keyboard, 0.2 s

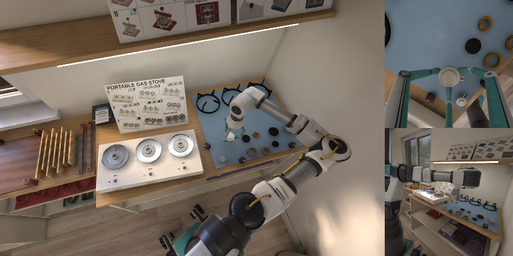R 204 898 454, 0 100 0, 33 0 -95, 52, tips 0 -32 199, 28 16 199, -28 17 199. Base. Head -39 60. Camera 1766, 0 87 49, 100 0 0

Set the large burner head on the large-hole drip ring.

> a31 r10 s5 q8 x15
